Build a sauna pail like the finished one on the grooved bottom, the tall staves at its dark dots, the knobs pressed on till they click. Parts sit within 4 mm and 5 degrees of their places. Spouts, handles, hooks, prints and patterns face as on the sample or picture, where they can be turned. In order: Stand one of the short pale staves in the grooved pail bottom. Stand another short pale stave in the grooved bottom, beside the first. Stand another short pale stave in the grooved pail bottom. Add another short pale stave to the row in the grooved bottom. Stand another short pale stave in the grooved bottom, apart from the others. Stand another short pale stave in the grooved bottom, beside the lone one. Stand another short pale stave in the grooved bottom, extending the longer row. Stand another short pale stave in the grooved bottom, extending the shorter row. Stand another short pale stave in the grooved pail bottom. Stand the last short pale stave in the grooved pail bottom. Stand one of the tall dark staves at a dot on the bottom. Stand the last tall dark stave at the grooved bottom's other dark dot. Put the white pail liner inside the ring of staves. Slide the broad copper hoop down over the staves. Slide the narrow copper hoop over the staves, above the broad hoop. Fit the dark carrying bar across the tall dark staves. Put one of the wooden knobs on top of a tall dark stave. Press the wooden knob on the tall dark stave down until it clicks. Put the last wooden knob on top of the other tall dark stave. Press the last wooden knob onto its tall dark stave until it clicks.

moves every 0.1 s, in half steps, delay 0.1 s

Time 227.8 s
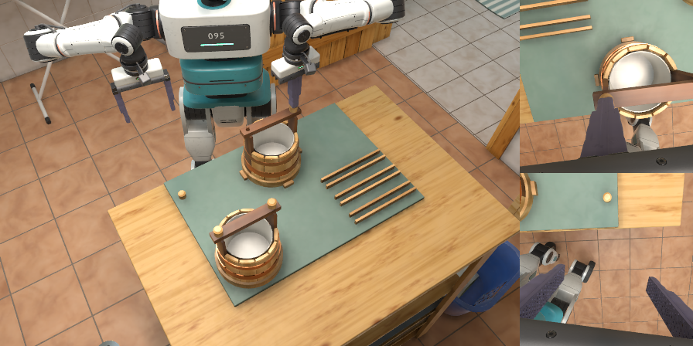C554 R412755492500600500406500467122e344710516 L517756499500600499414500449000e582700536

L502496501500502500532
L500496500
L500496500500500500500
hold
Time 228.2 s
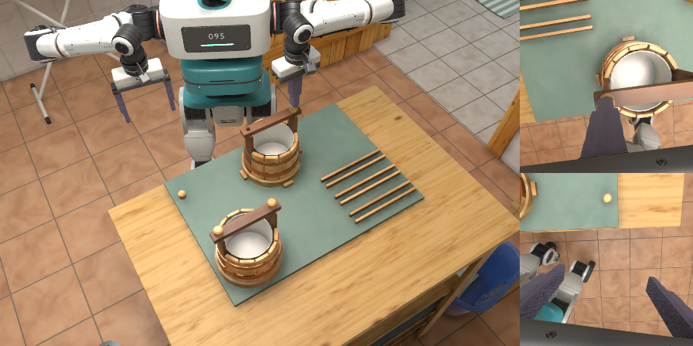C554 R412755491500600500406500467122e344710516 L517756499500600500414500450000e582699537

hold
hold
hold
hold
L500506500
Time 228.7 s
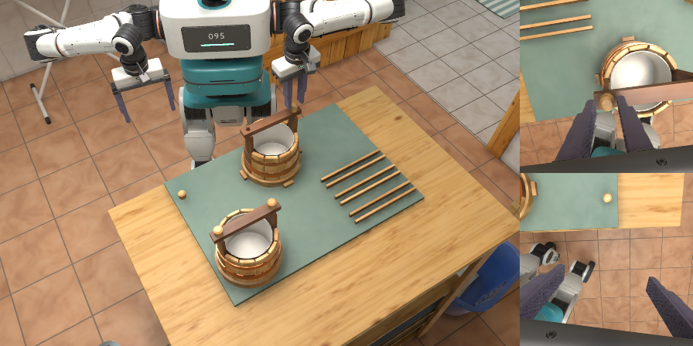C554 R412755491500600500406500466122e344710516 L517755499500600500414500450032e582699536

L500514500
L500520500
L500522500
L499518502
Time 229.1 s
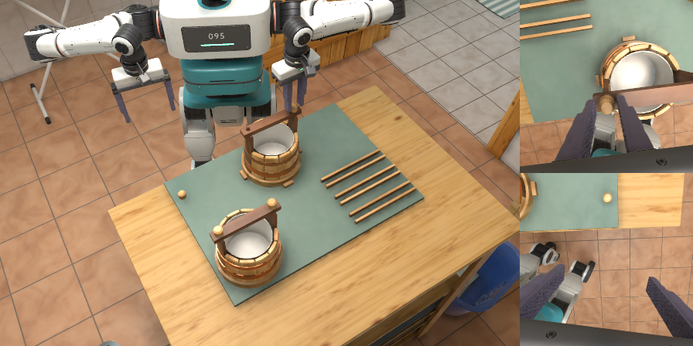C554 R412755491500600500406500466122e344710516 L517759499500600500414500449032e582700536

hold
hold
hold
L501500498500500500497
hold
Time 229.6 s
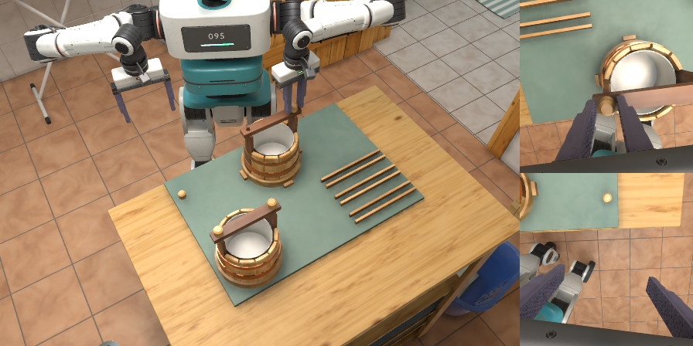C554 R412755491500600500406500467122e344710516 L517760500500600500414500450032e582701536

hold
hold
L500500500500500500497
hold
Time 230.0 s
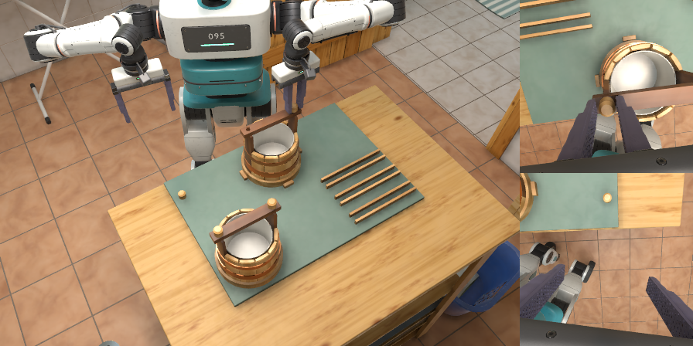C554 R412755491500600500406500467122e344710516 L517760499500600500414500450026e582701536

L500500500500500500497
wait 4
L500498500
L500496500
L500494500
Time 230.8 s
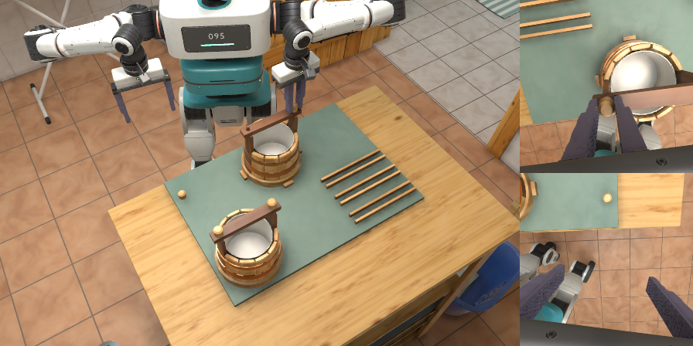C554 R412755491500600500406500467122e344710516 L517760499500600500414500450024e582701536

L500494500
hold
hold
R507500487500500500460 L500502500500500500490
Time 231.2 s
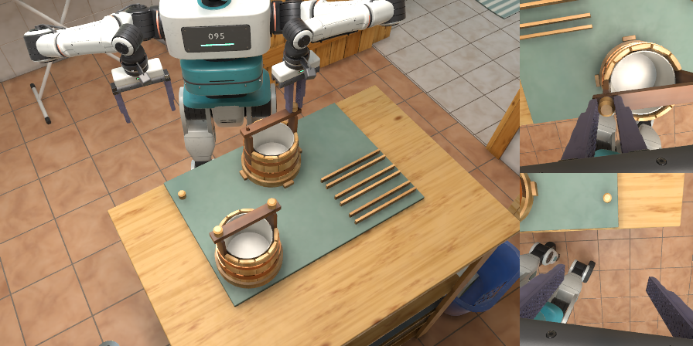C554 R412755491500600500406500467122e344710516 L517760499500600500414500450024e582701536

R514500473500502500460 L500504500500500500512
R527500448500504500460 L500504500
R538500424500504500500 L500500500
R546504406500506500460e562492452 L500488500
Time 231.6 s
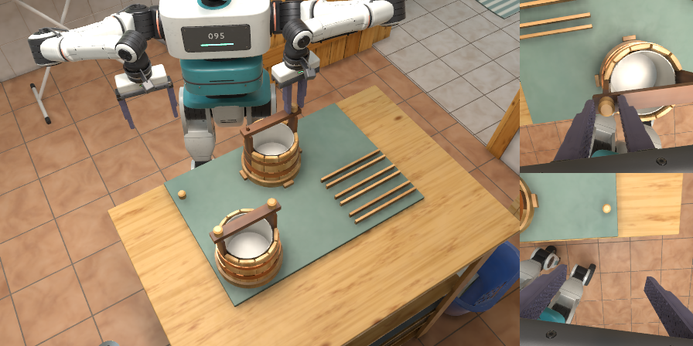C554 R415755485500600500405500468116e349710512 L517760499500600500414500449034e582701536

R552510397498506499460e573490452 L502474501
R548530409497506501460 L511466500
R536554428497504501460 L526464499
R523586455496502499460 L556476499
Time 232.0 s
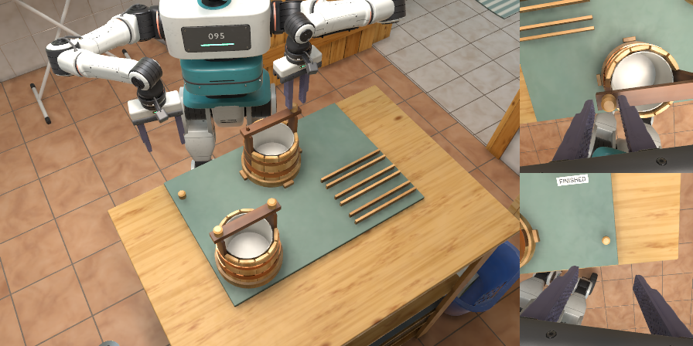C554 R427760463499600501404500472076e364709501 L519754499500600500414500450036e582700537

R510610478496502499473 L585492499
R505622493 L607500498
R503622497 L613502498e537548558
R500610500 L601502498e527538550
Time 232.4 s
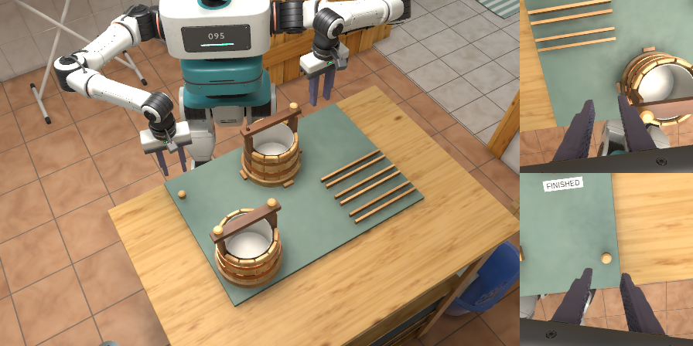C554 R429781458500600500404500473042e366720497 L536752499499600500414499450036e590708546

R497592501 L581504499
R498566499 L551512499
R500540500 L524516498
R500518500 L507512498
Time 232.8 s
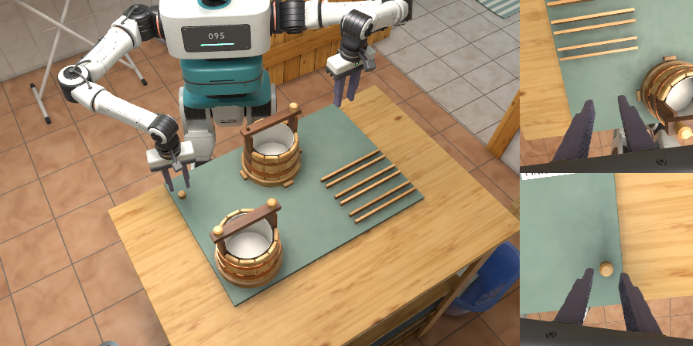C554 R429802458500600500404500473038e365729497 L554754499499600500414499450036e594715555

L500504500
hold
hold
R500510500
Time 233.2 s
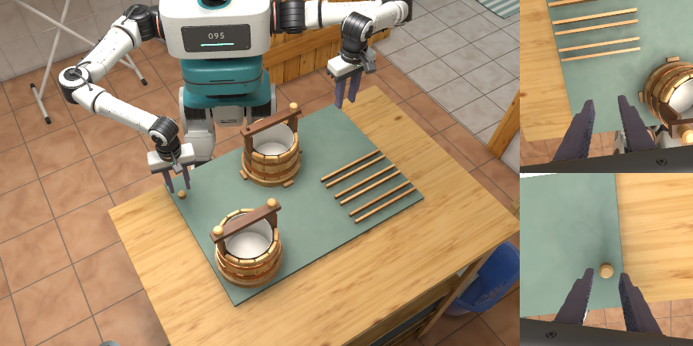C554 R429804458500600500404500473038e365730497 L554755499500600500414500450036e594716556

R500522500
R500534500
R502538501e505512498
R503534499e505508498
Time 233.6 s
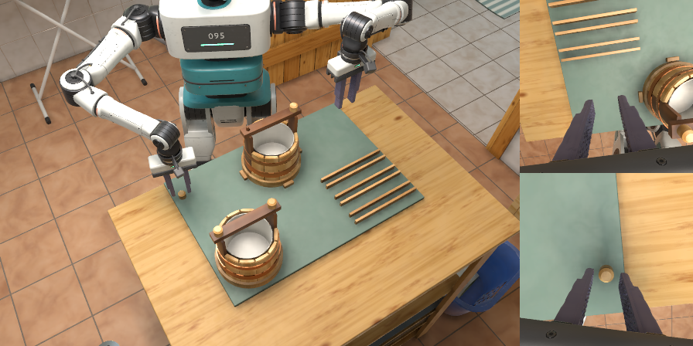C554 R429810458500600500404500473038e365732497 L554755499500600500414500450036e594716555

R501524498
R500514500
hold
hold
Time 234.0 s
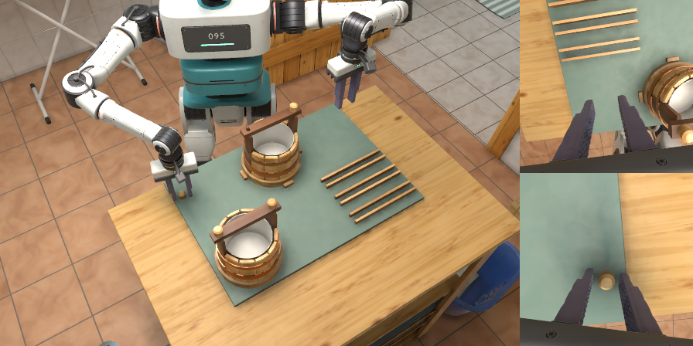C554 R429814458500600500404500473038e366734496 L554755499500600500414500450036e594716555

R500500500500500500462
hold
hold
hold
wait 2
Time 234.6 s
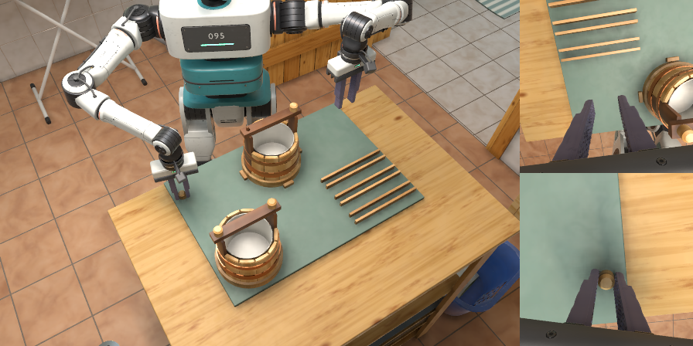C554 R429814458500600500404500473022e366734496 L554755499500600500414500450036e594716555

R500498500
R500492500
R500484500
R500472500
R500462500
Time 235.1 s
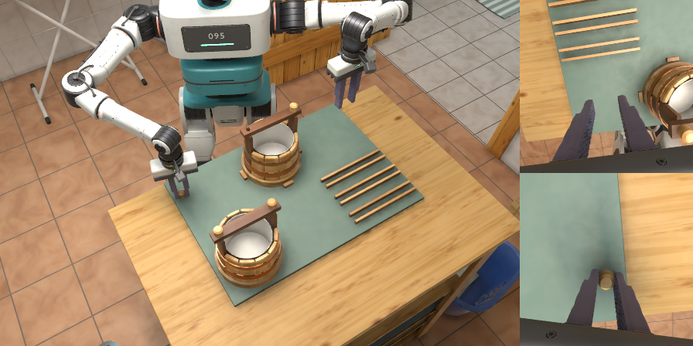C554 R429812458500600500404500473022e366733496 L554755499500600500414500450036e594716555

R500466500
R499480502
R500490500
hold
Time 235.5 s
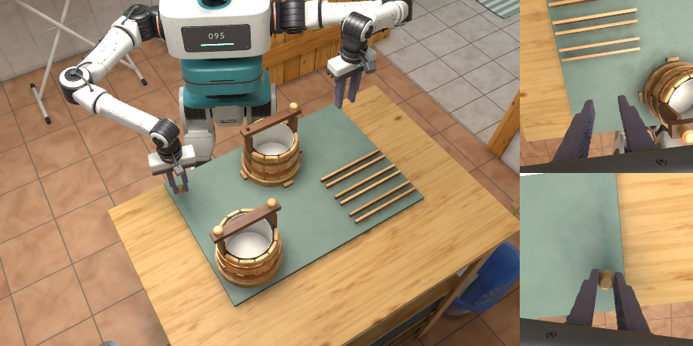C554 R429806458500600500404500473022e365730497 L554755499500600500414500450036e594716555

hold
hold
R500488500
R500470500
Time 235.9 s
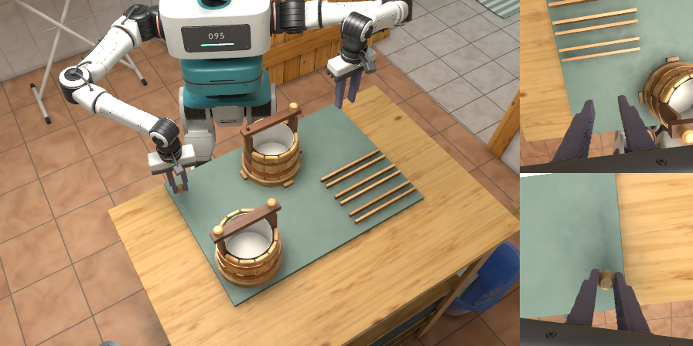C554 R429805458500600500404500473022e365730497 L554755499500600500414500450036e594716555

R500442500
R500418500
R502398501
R509386503
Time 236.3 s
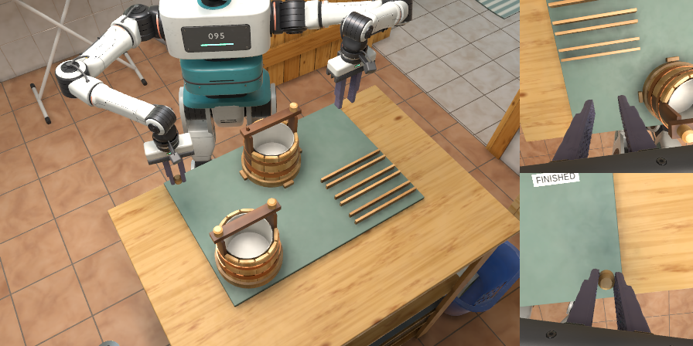C554 R429790458500600499404500473022e365725497 L554755499500600500414500450036e594716555

R526384509
R543390516e543440494
R567408522e558444491
R587428529
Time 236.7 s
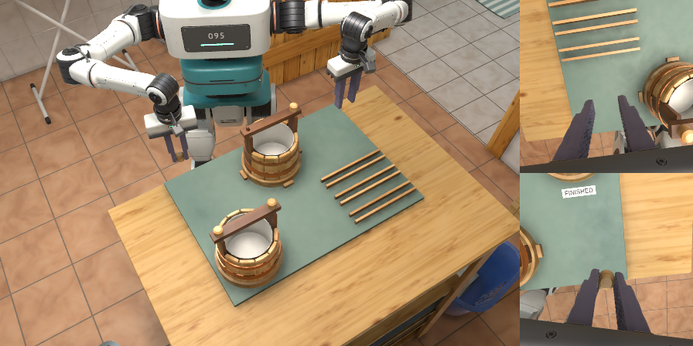C554 R437765461500600499404500473022e370713497 L554755499500600500414500450036e594716555

R604452535
R612474538
R616490537
R614498537501500498500
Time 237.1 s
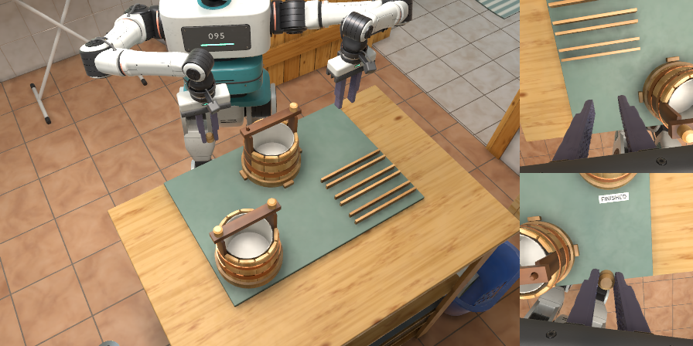C554 R460756469499600500404499473022e389705494 L554755499500600500414500450036e594716555

R602500535
R587500529
R561500520
R536500511
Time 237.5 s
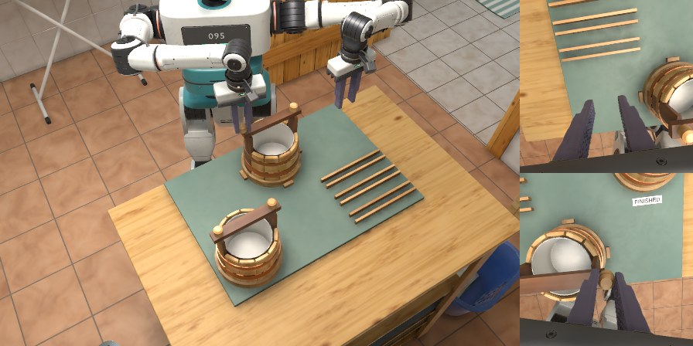C554 R481756476499600500404499473022e409703494 L554755499500600500414500450036e594716555

R516500504
hold
R500500500
hold
R499500502
R495500507
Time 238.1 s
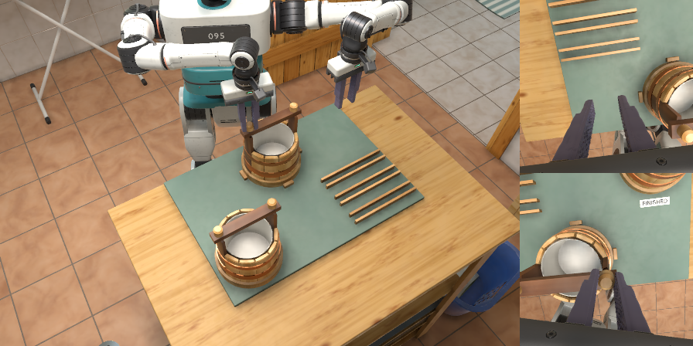C554 R485756477500600500404500473022e413703495 L554755499500600500414500450036e594716555

R493500513e487492502
R493504514498500499500
R493510514
R495514509
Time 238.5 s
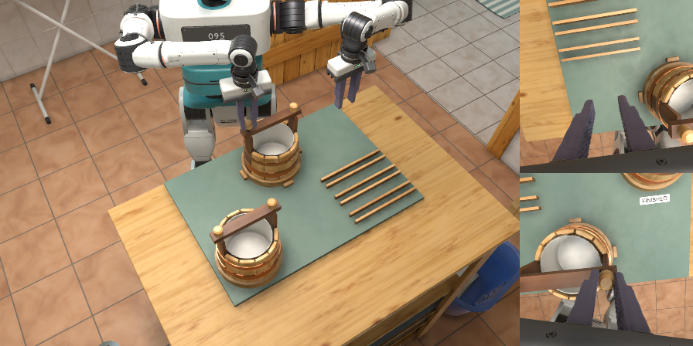C554 R483756479500600499404500473022e411702495 L554755499500600500414500450036e594716555

R497516501
R500516500
R500514500500500500510
R500508500
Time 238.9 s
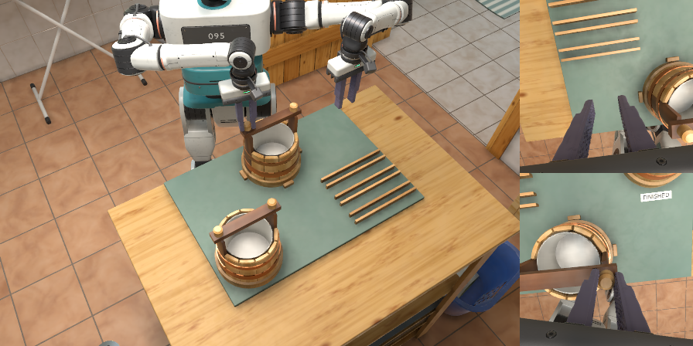C554 R483759480500600499404500473022e410704494 L554755499500600500414500450036e594716555

hold
hold
hold
hold
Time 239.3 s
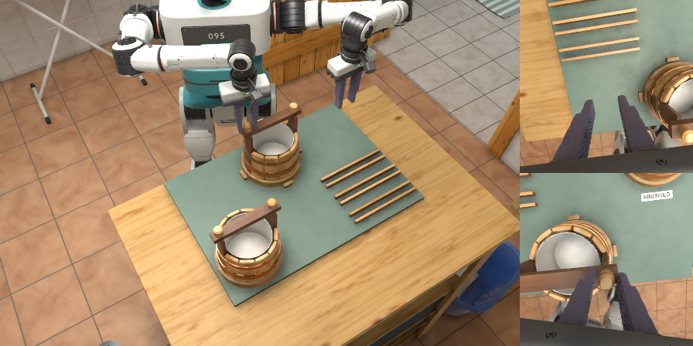C554 R483760480500600499404500473032e410704494 L554755499500600500414500450036e594716555

R500498500
R500490500
R502480501
R502476501
R499478502502500501500
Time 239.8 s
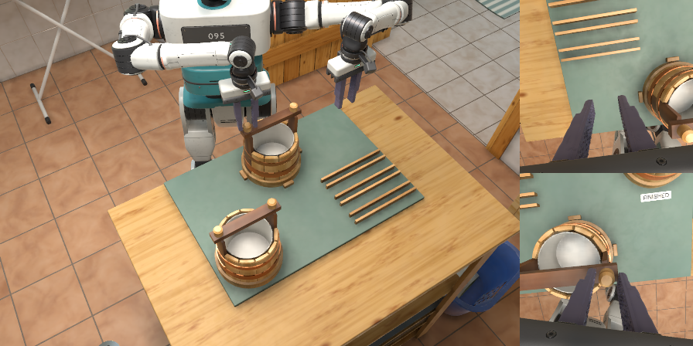C554 R483757480500600499404500473032e410703495 L554755499500600500414500450036e594716555

R497486501
hold
hold
R500502500500500500468
hold
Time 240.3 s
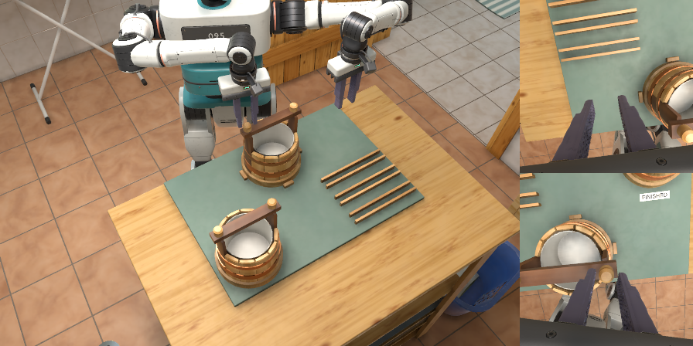C554 R483755481500600500404500473032e410702495 L554755499500600500414500450036e594716555

hold
hold
hold
hold
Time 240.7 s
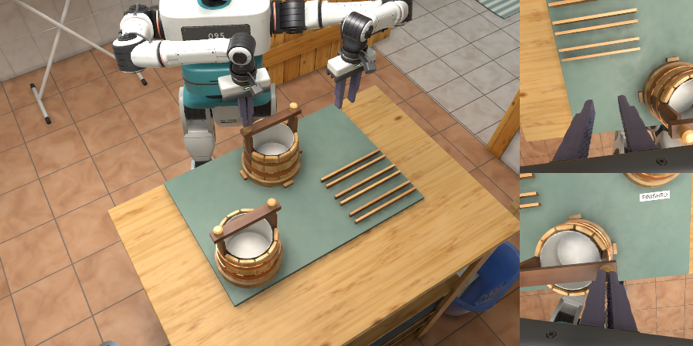C554 R483755481500600500404500473000e410702495 L554755499500600500414500450036e594716555

hold
R500506500
R500512500
R501516498
R500520500
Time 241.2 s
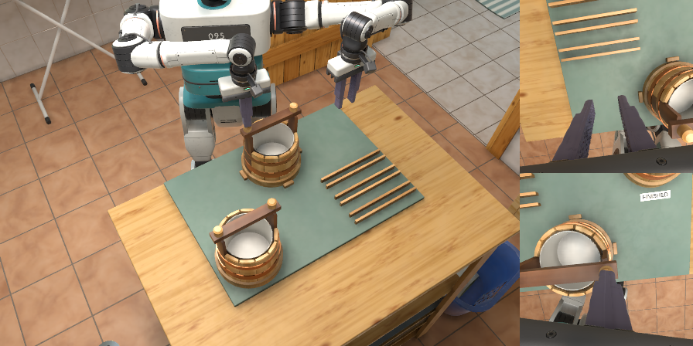C554 R483756481500600500404500473000e410702495 L554755499500600500414500450036e594716555

R500526500
R499530497
R499530497
hold
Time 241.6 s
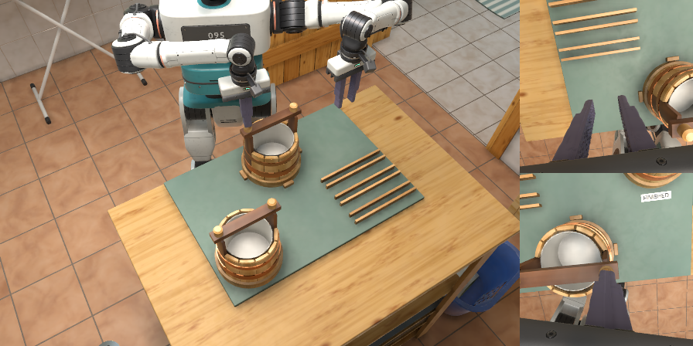C554 R483756481501600499404501473000e410703495 L554755499500600500414500450036e594716555

R499522497
R498514499
R498504499
R498496499500500500532
